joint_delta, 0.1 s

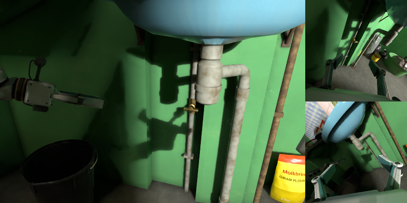R joints 36 21 -11 100 -98 76 -75, 596 -92 645, 22 97 -7, 87 -23 -43, 144. L joints -18 11 25 121 114 -25 114, 448 441 550, 94 -12 -31, -5 -97 22, 97. Torso joints 83. Camera 349 -142 769, 42 83 -36, 89 -46 -1

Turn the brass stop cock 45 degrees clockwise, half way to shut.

R501500500500500500500501 L545541388494338724610490
